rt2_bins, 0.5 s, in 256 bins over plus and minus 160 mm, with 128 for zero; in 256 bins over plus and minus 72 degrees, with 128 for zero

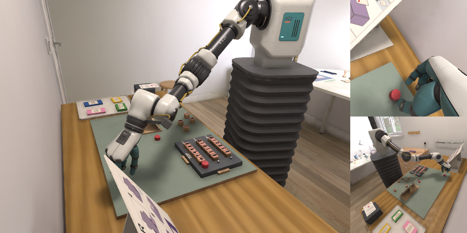R 479 -660 77, 0 0 -100, 74 -67 0, 18, tips 15 24 124, 16 70 126, 6 44 74, -10 40 66, -21 39 59. Base. Camera 1021 -572 534, -89 9 -44, 9 100 2

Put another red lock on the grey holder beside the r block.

0 129 127 95 128 128 128 226 128 131 128 127 124 128 128 128 128 128 128 128 128 128 128 128 128 128
